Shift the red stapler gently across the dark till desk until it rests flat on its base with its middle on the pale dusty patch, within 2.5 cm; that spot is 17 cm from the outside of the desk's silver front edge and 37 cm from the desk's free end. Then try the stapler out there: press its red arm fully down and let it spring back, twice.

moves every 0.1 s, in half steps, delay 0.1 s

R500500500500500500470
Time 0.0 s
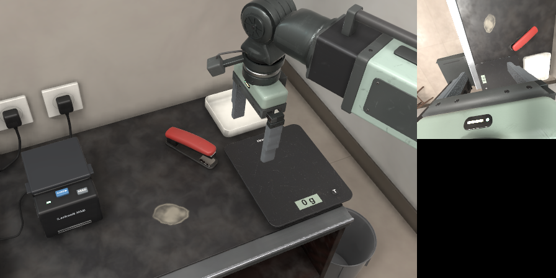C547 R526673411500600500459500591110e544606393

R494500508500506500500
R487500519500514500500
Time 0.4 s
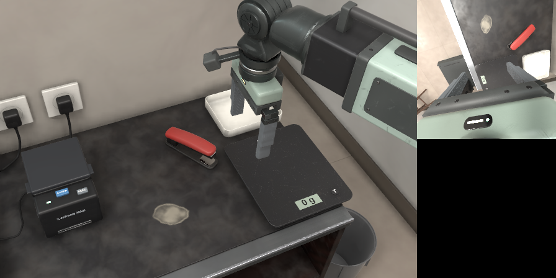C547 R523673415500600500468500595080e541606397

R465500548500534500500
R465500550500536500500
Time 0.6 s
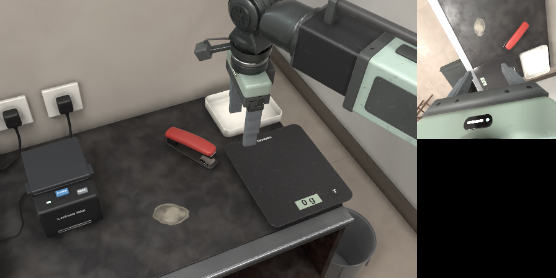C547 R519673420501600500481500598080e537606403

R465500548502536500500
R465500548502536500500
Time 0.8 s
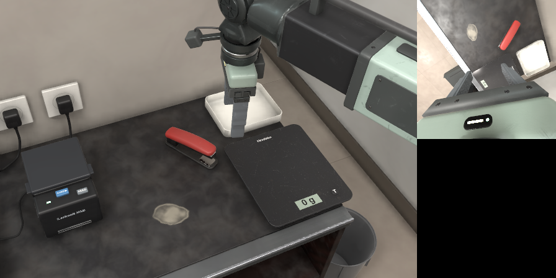C547 R515673425501600500494500600080e533606408

R465500548500536502500
R465500550500534502500
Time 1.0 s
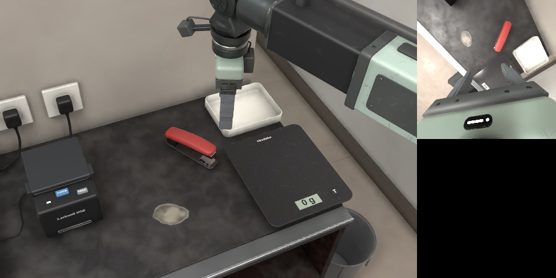C547 R512673431500600500508500600080e529606413

R465500550502534500500
R465500548502536500500
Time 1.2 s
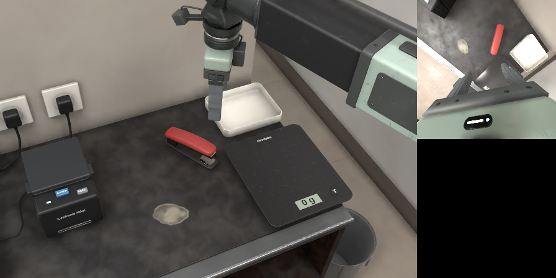C547 R508673436501600500521500598080e525606418

R465500548500536500500
R465500548500536500500
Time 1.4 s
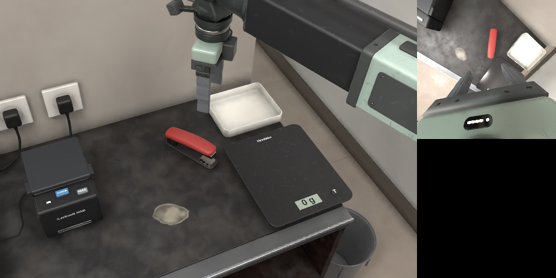C547 R504673442501600500535500594080e521606424

R467500546502532502500
R472500540502528502500
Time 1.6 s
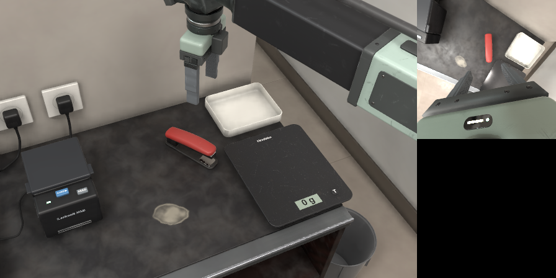C547 R500673447500600500547500588080e517606428

R478500533500524500500
R483500523500518500500
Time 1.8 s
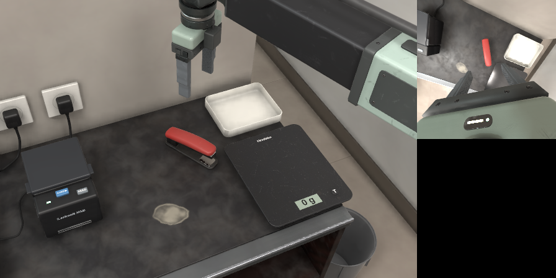C547 R497673451501600500555500583080e514606432

R489500513
hold
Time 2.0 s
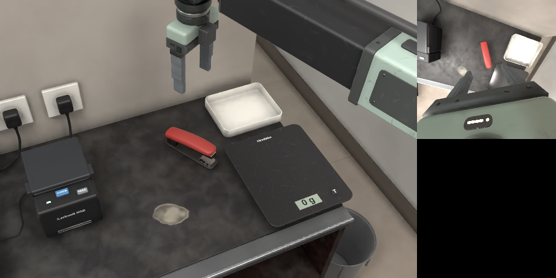C547 R496673452500600500558500581080e513606434

R500500500500500500500
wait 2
R500504500
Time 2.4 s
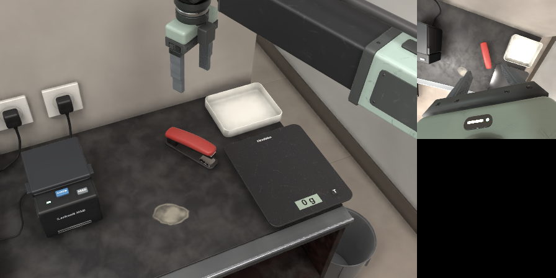C547 R496673452500600500558500581080e513606434

R500512500e500512498
R500524500e500524498
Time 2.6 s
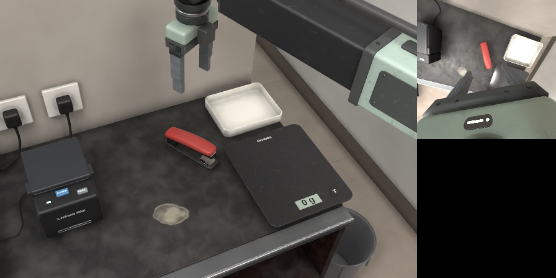C547 R496674452500600500558500581080e513607434

R500538500e500536498
R500548500e500544498
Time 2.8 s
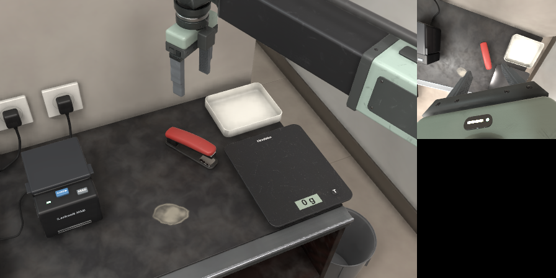C547 R496678452500600500558500581080e513611434

R500558500e500544498
R500556500e500544500
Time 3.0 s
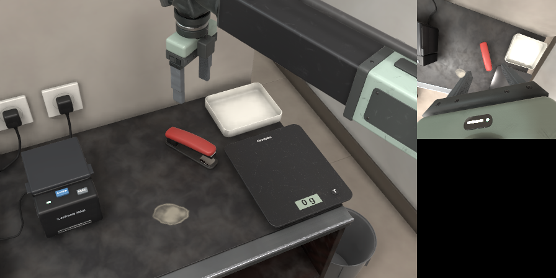C547 R496683452500600500558500581080e513616434

R500558500e500544500
R500556500e500544500
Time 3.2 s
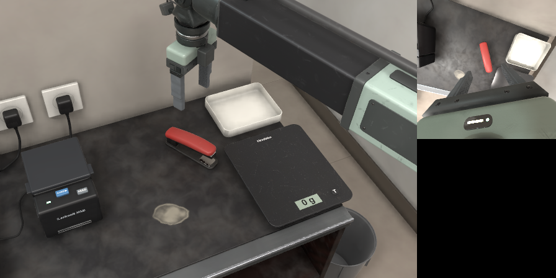C547 R496688452500600500558500581080e513621434

R500558500e500544498
R500556500e500544498
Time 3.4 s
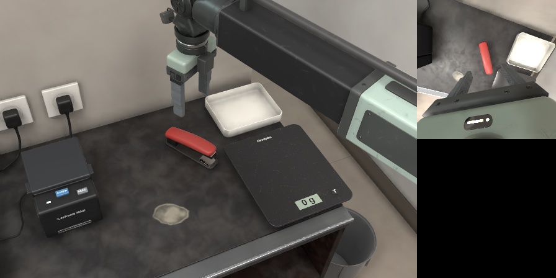C547 R496693452500600500558500581080e513626434

R500556500e500544498
R500556500e500544498
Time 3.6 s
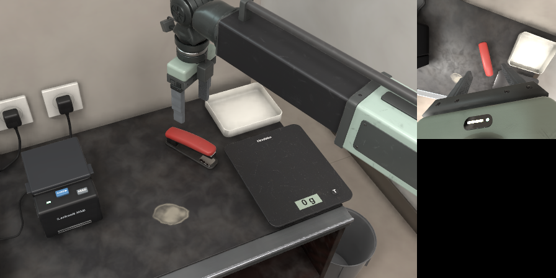C547 R496698452500600500558500581080e513631434

R500556500e500544498
R500556500e500544500
